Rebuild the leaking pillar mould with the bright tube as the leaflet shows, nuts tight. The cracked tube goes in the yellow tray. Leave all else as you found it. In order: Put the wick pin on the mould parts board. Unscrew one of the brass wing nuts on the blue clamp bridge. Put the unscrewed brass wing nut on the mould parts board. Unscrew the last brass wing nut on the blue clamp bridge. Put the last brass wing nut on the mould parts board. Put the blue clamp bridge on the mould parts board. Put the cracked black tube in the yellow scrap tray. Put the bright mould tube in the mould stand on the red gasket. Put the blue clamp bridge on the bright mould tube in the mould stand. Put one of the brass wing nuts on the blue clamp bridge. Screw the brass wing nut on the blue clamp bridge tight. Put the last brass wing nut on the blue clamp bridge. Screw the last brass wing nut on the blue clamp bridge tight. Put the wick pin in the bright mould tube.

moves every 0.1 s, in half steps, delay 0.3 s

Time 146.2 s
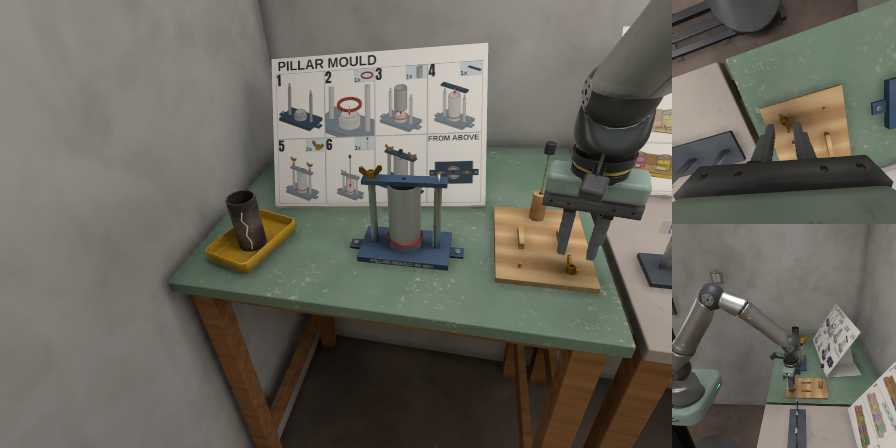C535 R574601368500600500412500548026e559487297

hold
R499516501
R500532503
R500534503
R500526500
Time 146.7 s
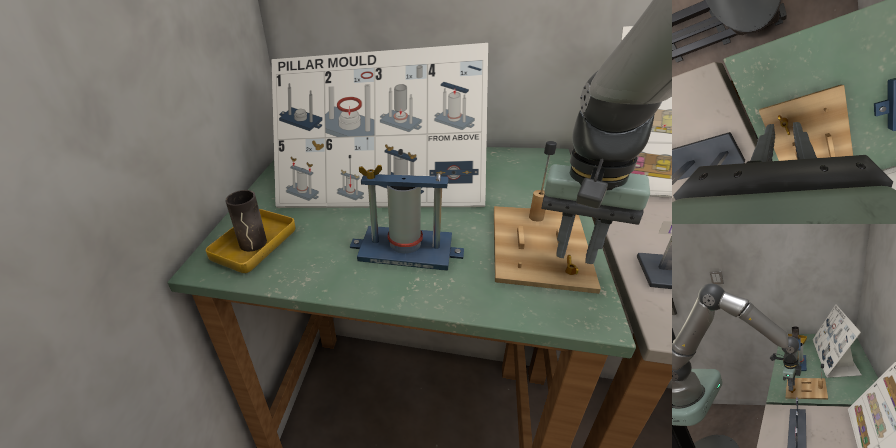C535 R574602368500600500412500548026e559488298

R500514500
hold
hold
R501500499500500500474
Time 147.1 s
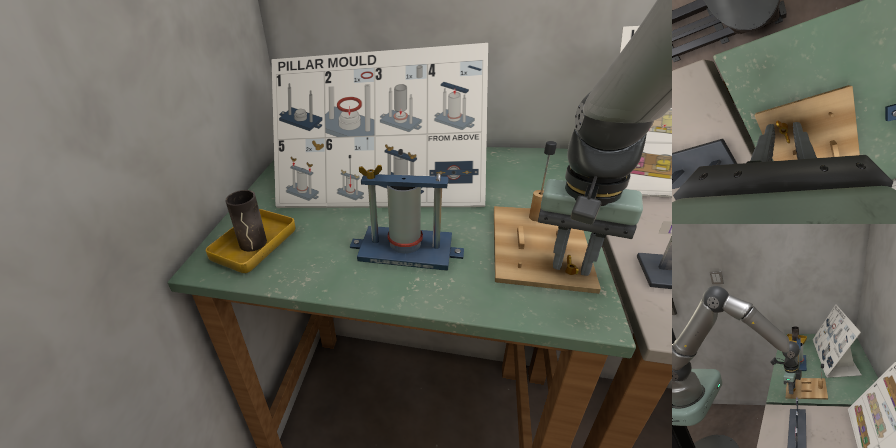C535 R574609368500600500412500548026e560491302

hold
hold
hold
hold
